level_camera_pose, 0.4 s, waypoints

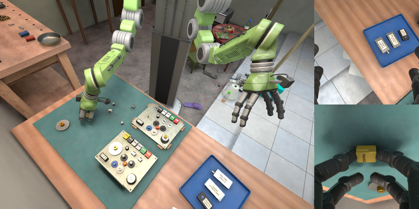R -308 646 403, -41 91 -10, 24 0 -97, 21, tips 18 -19 146, 18 19 145, -18 12 144, -18 -13 144. L 367 398 265, 15 77 -62, -97 0 -24, 126, tips 18 74 147, 18 -74 147, -18 -74 147, -18 74 147. Base. Camera 1518, 6 80 60, 100 -8 0
R423661351459591490524500403021t500500500i500500500m500500500r500500500 L592599316515577438403500476126t500500500i500500500m500500500r500500500 B500500500

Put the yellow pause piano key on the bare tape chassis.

R424658351459591490522500402005t500520492i500471487m500479491r500521491
